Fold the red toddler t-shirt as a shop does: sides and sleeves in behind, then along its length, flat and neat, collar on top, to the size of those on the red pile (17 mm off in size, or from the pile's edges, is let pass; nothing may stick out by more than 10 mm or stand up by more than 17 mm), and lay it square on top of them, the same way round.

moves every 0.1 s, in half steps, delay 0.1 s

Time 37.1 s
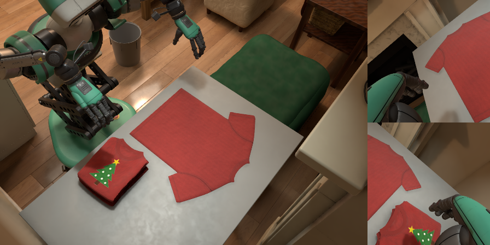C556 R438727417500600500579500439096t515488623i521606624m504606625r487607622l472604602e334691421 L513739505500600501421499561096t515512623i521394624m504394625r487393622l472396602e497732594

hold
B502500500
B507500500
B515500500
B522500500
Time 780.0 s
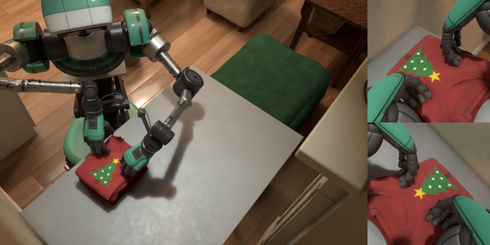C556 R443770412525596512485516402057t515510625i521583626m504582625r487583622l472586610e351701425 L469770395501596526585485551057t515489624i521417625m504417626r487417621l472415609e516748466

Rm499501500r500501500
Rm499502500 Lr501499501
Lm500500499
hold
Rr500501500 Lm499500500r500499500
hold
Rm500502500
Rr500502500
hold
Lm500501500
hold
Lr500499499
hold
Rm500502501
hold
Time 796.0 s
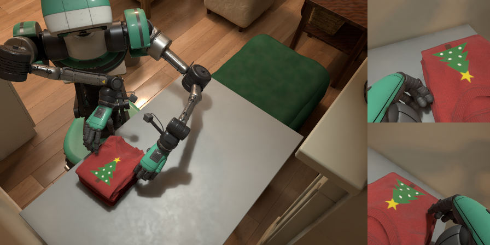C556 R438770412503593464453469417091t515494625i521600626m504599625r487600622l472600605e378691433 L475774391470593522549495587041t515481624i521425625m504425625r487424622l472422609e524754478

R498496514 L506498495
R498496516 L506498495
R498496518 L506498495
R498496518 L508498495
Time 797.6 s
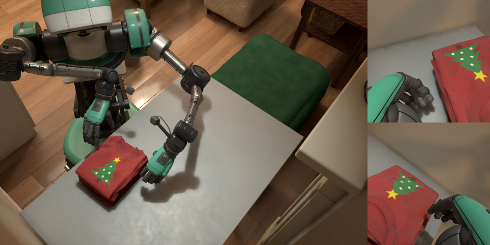C556 R438767418507596474457480412091t515494625i521600626m504599625r487600622l472600605e373690431 L480771388469593522548496588041t515481624i521425625m504425625r487424622l472422609e523752476

R500498500504498500500 L502490500
R500496500504498498500 L502492500
L500494500
hold
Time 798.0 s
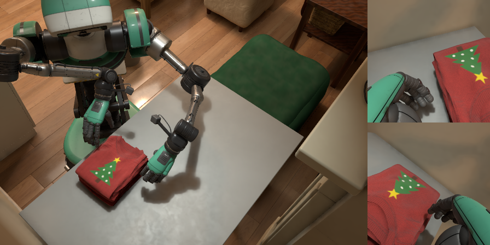C556 R438767418508597477457482411091t515494625i521600626m504599625r487600622l472600605e371690431 L481770387469593522548496588041t515481624i521425625m504425625r487424622l472422609e523751476

hold
hold
R498492500t500494499i500506499m500507500r500507500l500504498 L500482502t500506500i500494500m500494500r500494500l501494500
R498484500e497488508 L500466502t500512500i500488500m500488500r500488500l500488500
R500478502i500505499 L500458500t500517500i500484500m500484500r500485500l500486498
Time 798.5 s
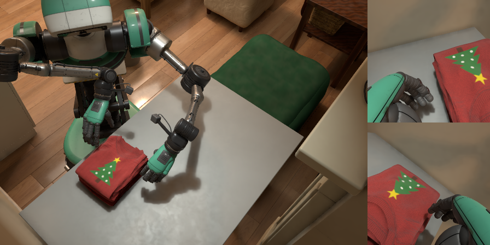C556 R438766418508597477457482411096t515489624i521604625m503604626r487606622l472603603e370689432 L481766388469593522548496588052t515486624i521419625m504419625r487419622l472416610e523750475

R500478502 L500464500498502500500t500518500i500483500m500483500r500483499l500487496
R500480500 L500468502498504498500t500516500i500484500m500483500r500484499l501490496
R500478500 L500470504496506498500t500514499m500486500r500486500l499487494
R500476500 L503470506494506497500i500493499r500491500
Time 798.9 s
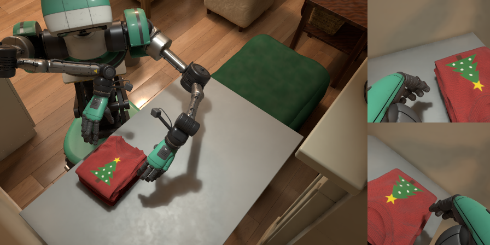C556 R438761418508597477457482411096t515488623i521604625m503606625r487607622l472604603e369688433 L481760388470593521550497586095t515508624i521398625m504397625r487398622l473402605e523747474

R500474502500498502500l500501500 L507470509494508497500i500496499
R500474502502496502500 L511468513494508497500
R500474502504496502500 L516468514494508499500
R500472502504496500500 L518468520492508499500
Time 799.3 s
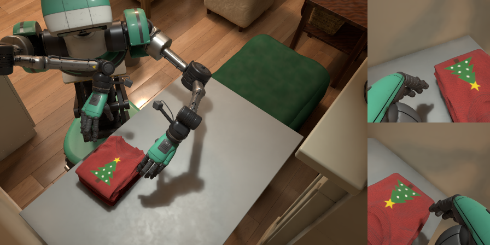C556 R438756419508597478459483410096t515488623i521604625m503606625r487607622l473603603e367686433 L483754390473595518555500584096t515512623i521394624m504394625r487394622l472396602e524745474

R500470504502494500500 L523468524492510497500
R501470506502494500500 L527468529492510497500
R501470508504494502500 L532470533494510497500e521486524
R503470508e491488509 L536472536492510497500
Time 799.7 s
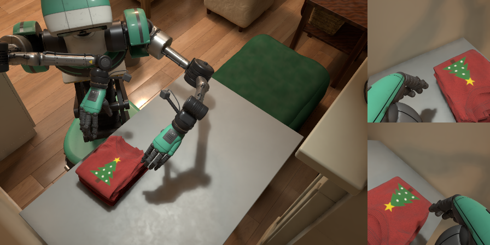C556 R438750420508598481463485408096t515488623i521604625m503606625r487607622l473603603e364685434 L489747395476596514560504580096t515512623i521394624m504394625r487394622l471396602e527743478

R503470508504496502500e491486511 L540472540492510497500
R503470510502494500500 L543474544492510497500
R501472512504494500500 L545478545494510497500
R501474512504496500500 L547480547494508497500
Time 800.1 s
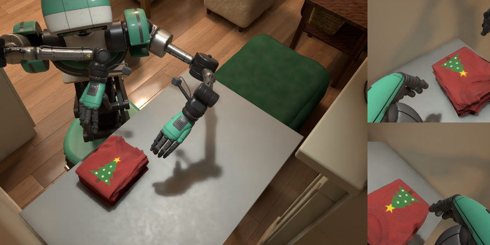C556 R439744422509598483466487407096t515488623i521604625m503606625r487607622l473603603e362683436 L498742404479597509566507575096t515512623i521394624m504394625r487394622l472396602e532742486

R503474512502496502500 L550482549494508497500
R503474512502496502500 L550486549494508497500
R503474512502496502500 L550488549494508499500
R503478512502496500500 L547490547496508498500
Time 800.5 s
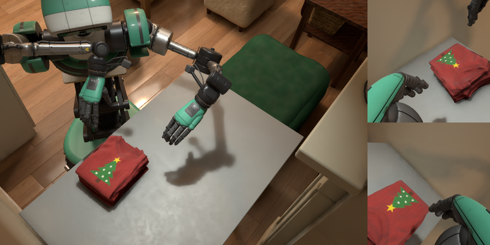C556 R439739424508599486469489406096t515488623i521604625m503606625r487607622l473603603e361682437 L508740413481598506570509571096t515512623i521394624m504394625r487394622l472396602e536741495

R501480512502496500500 L549490547496508496500
R501480512504496500500 L547494547496508496500
R501480510 L547494547496506498500
R503482510502496500500 L547496545496506498500
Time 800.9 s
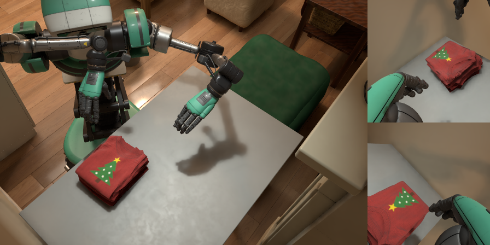C556 R440735426509599488471491405096t515488623i521604625m503606625r487607622l473603603e360681438 L518738423483599503574511567096t515512623i521394624m504394625r487394622l472396602e538740503

R503484512502496502500 L543498542496506498500
R501490508 L527500527
hold
hold
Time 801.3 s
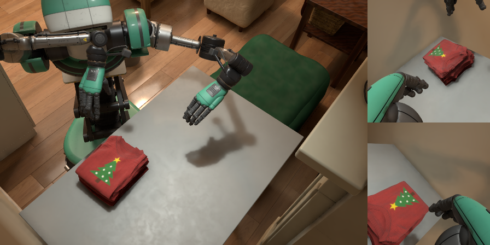C556 R440733428508599489473491404096t515488623i521604625m503606625r487607622l473603603e360680438 L524738429484599502576512565096t515512623i521394624m504394625r487394622l472396602e540739509

hold
R500498500
L498498500t500498501i500506501m500503500r500503500l501502501
L489502491t500496501m500505500r500505500l501503502
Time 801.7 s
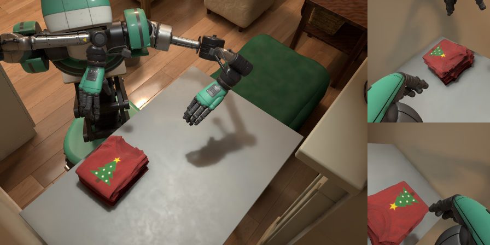C556 R440733428508599489473491404096t515488623i521604625m503606625r487607622l473603603e360680438 L523738428484599502575511565096t515511623i521398625m504396625r487395622l472397603e540739509

L478506480498500502500t500496501m500505500r500505500e499500492
L469510473t500495502i500503501m500501500l500502501
L467510471498500502500t500489502i500506501m500502500
L467510471498498504500t500499500i500501500m500501500
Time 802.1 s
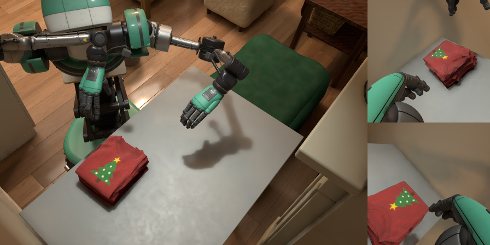C556 R440733428508599489473491404096t515488623i521604625m503606625r487607622l473603603e360680438 L518740424483598501575513564088t515504625i521402626m504399625r487399622l473401605e539740506

L467512471498498504500t500496501i500502500m500503500
L465516470498498504500t500505499i500496500m500501500
L462518466i500497500m500499500
L460518466496500504500m500499500
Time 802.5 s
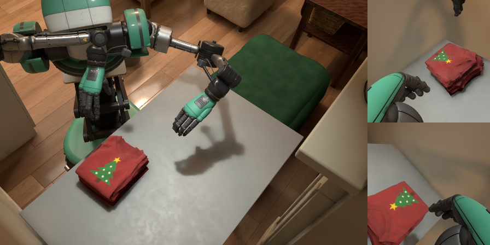C556 R440733428508599489473491404096t515488623i521604625m503606625r487607622l473603603e360680438 L511743417480598500574515565089t515505625i521400626m504401625r487399622l473402605e538742502

L458520466496500504500
L456522464496498504500
L456524464498498504500
L456526464498498504500
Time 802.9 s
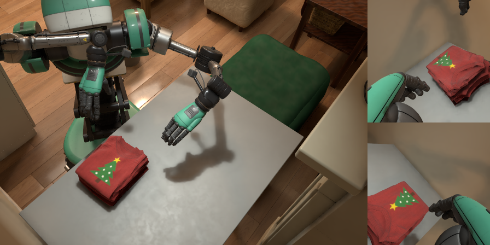C556 R440733428508599489473491404096t515488623i521604625m503606625r487607622l473603603e360680438 L502747410477597498573518566091t515506625i521400626m504400625r487399622l473401605e536746497

L456528464497498506500
L456528464
L458528466497498506500
L458528466497498506500e488514481
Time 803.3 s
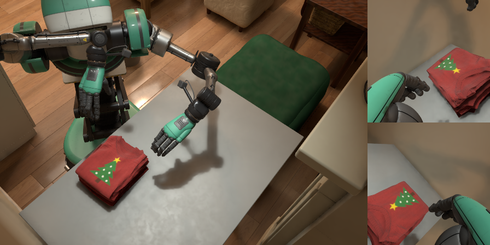C556 R440733428508599489473491404096t515488623i521604625m503606625r487607622l473603603e360680438 L493753402473596497572522566091t515506625i521400626m504400625r487399622l473401605e533750492

L460530468497498508500e488514483
L465532470497498508500
L467532473497498508500
L469532477499498506500
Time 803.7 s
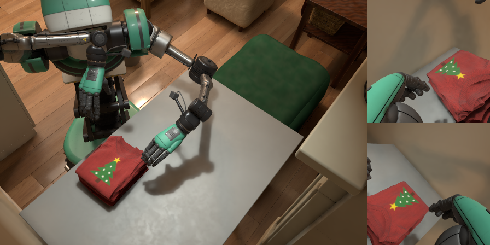C556 R440733428508599489473491404096t515488623i521604625m503606625r487607622l473603603e360680438 L485760396468595495570527566091t515506625i521400626m504400625r487399622l473401605e531753489

L470530479499498506500
L472530483
L472530487498500502500
L475530491498500502500
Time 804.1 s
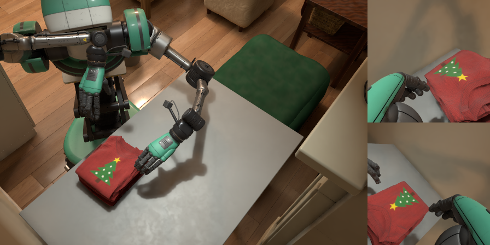C556 R440733428508599489473491404096t515488623i521604625m503606625r487607622l473603603e360680438 L479767392465593494568530567091t515506625i521400626m504400625r487399622l473401605e528757487

L477530494
L486518498
hold
hold
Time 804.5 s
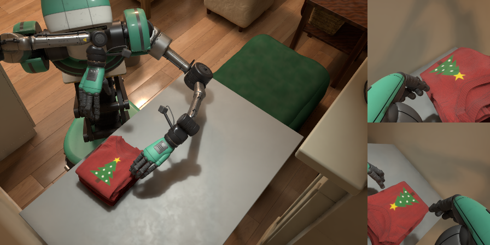C556 R440733428508599489473491404096t515488623i521604625m503606625r487607622l473603603e360680438 L476770391464593493568531567091t515506625i521400626m504400625r487399622l473401605e527759486

hold
L498502500
L496502500
L492502501
L492500501
L492500499
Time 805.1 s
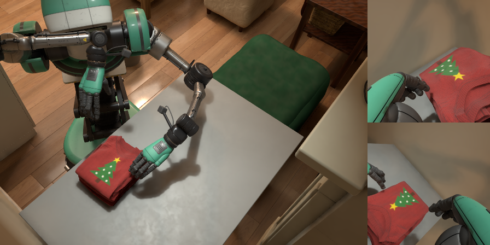C556 R440733428508599489473491404096t515488623i521604625m503606625r487607622l473603603e360680438 L475770391464593493568531567091t515506625i521400626m504400625r487399622l473401605e527759486

L492498499
L492498499
L492500499
L492500499
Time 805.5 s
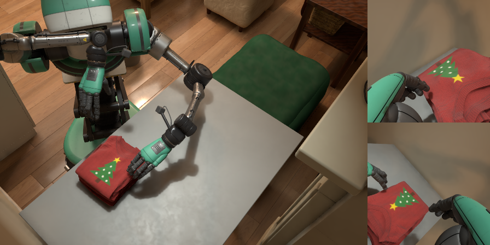C556 R440733428508599489473491404096t515488623i521604625m503606625r487607622l473603603e360680438 L473770391464593493568531567091t515506625i521400626m504400625r487399622l473401605e526759486

L490500501
L490498501
L492500499
L492498499
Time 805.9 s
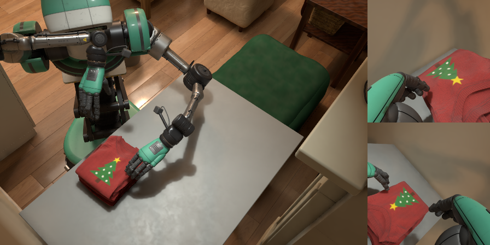C556 R440733428508599489473491404096t515488623i521604625m503606625r487607622l473603603e360680438 L472771391465593493568531567091t515506625i521400626m504400625r487399622l473401605e526760485

L492500499
L492500501
L492500501
L490500499
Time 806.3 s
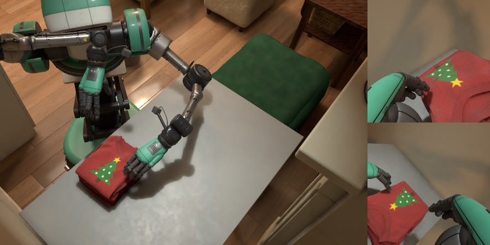C556 R440733428508599489473491404096t515488623i521604625m503606625r487607622l473603603e360680438 L470770391465593493568531567093t514508624i521400626m504400625r487399622l473401605e526760485

L490500499t501498500
hold
Lt502497501
Lt502497501
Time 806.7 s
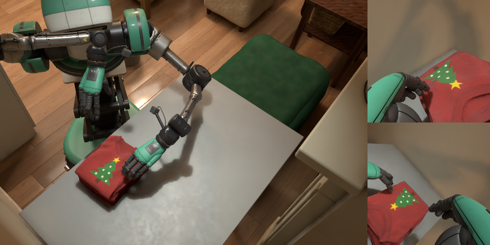C556 R440733428508599489473491404096t515488623i521604625m503606625r487607622l473603603e360680438 L469770391465593493568530566093t514508624i521400626m504400625r487399622l473401605e525760484

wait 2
Lt502497501
L498498498
L500496500
L502494500t502497500
L508492501
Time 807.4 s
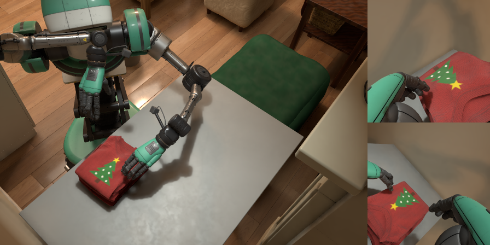C556 R440733428508599489473492404096t515488623i521604625m503606625r487607622l473603603e360680438 L469770391465593494568530567090t516505625i521400626m504400625r487399622l473401605e525760484

L514492502t500501500
L523492504t499502500
L526490503t499502500
L531484505
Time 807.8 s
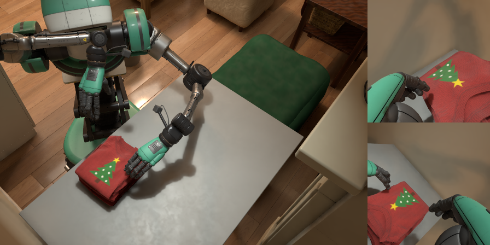C556 R440733428508599489473491404096t515488623i521604625m503606625r487607622l473603603e360680438 L474768391464593493568531567091t516506625i521400626m504400625r487399622l473401605e526759485

L531478507
L529474511502500498500e513480507
L525474511
L515482508
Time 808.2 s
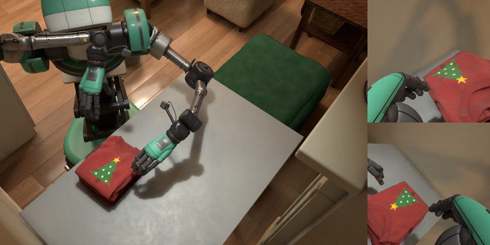C556 R440733428508599489473492404096t515488623i521604625m503606625r487607622l473603603e360680438 L479764393465594494568530567091t516506625i521400626m504400625r487399622l473401605e529756487

L504492504500502500500
L500498502
L500500500
L502498502t499503499i500497499m500497500r500497500l499496498
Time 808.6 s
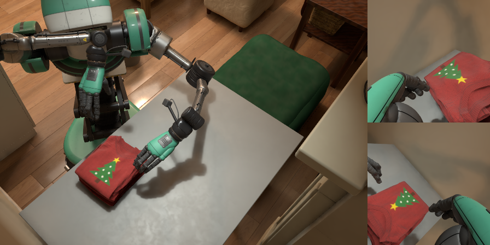C556 R440733428508599489473492404096t515488623i521604625m503606625r487607622l473603603e360680438 L480763393465594494569530566091t516506625i521400626m504400625r487399622l472401605e529756487

L509488507500500498500t500506498i500494498m500494500r500494500l499494497
L519478512502500496500i500495499
L524472514502500496500
L526474515502500496500t500501500
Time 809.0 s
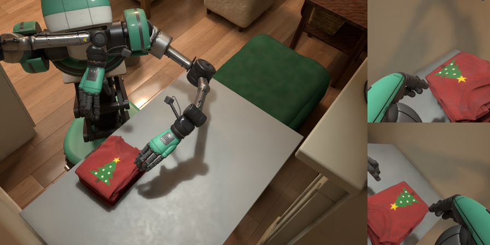C556 R440733428508599489473491404096t515488623i521604625m503606625r487607622l473603603e360680438 L483759395467594495569528566096t515512623i521394624m504394625r487393622l471396602e530754488

L531474523502502496500
L537476530502502496500
L540476534502502496500
L540478536501500494500
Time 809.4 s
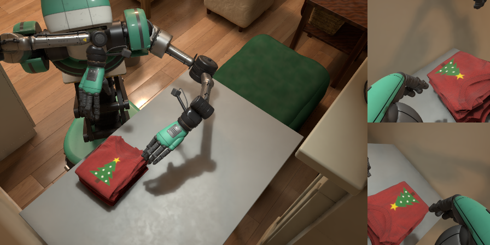C556 R440733428508599489473492404096t515488623i521604625m503606625r487607622l473603603e360680438 L490755401470595496571525566096t515512623i521394624m504394625r487393622l471395602e532751491

L540478536501502494500
L540478536503502494500
L540478536
L540478534502500496500
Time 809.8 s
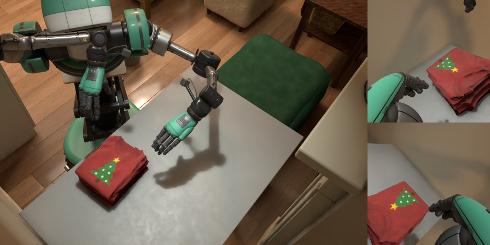C556 R440733428508599489473492404096t515488623i521604625m503606625r487607622l473603603e360680438 L499750408474596497572522566096t515512623i521394624m504394625r487393622l471395602e535748497

L540478534501502494500
L540478536503502494500e511478523
L542476536503502494500e511478525
L542478534
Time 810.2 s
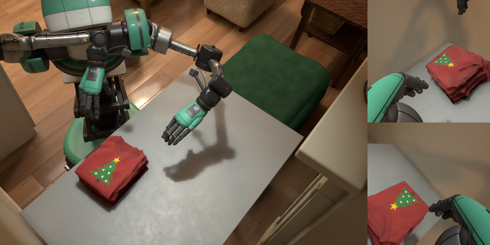C556 R440733428508599489473492404096t515488623i521604625m503606625r487607622l473603603e360680438 L507746415478597499574518565096t515512623i521394624m504394625r487393622l471395602e538744502

L540478534502500496500
L540478534503500494500
L540478536503502494500
L540478536502502496500
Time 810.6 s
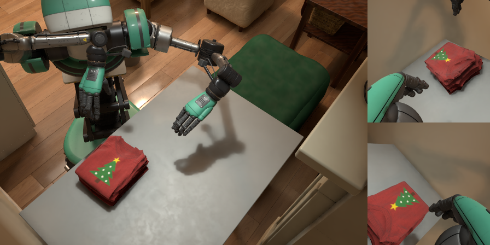C556 R440733428508599489473491404096t515488623i521604625m503606625r487607622l473603603e360680438 L517741423481598500575514565096t515512623i521394624m504394625r487393622l471395602e539741506

L540478534502502496500
L538480532503502494500
L524486522
hold
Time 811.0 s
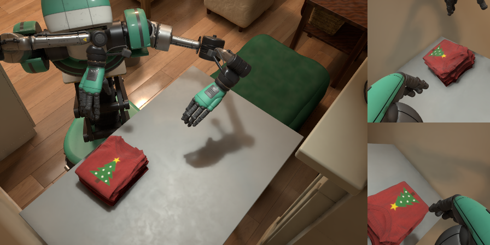C556 R440733428508599489473491404096t515488623i521604625m503606625r487607622l473603603e360680438 L523738428484599502576511564096t515512623i521394624m504394625r487393622l471395602e540739509

hold
hold
hold
hold
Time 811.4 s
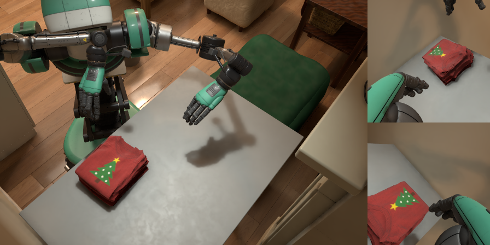C556 R440733428508599489473492404096t515488623i521604625m503606625r487607622l473603603e360680438 L523738429484599502576511564096t515512623i521394624m504394625r487393622l471395602e540739509

hold
hold
hold
hold
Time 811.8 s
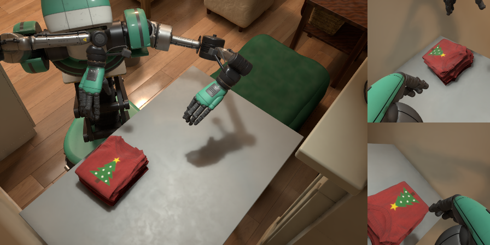C556 R440733428508599489473491404096t515488623i521604625m503606625r487607622l473603603e360680438 L523738428484599502576511564096t515512623i521394624m504394625r487393622l471395602e540739509

hold
hold
hold
hold
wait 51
done
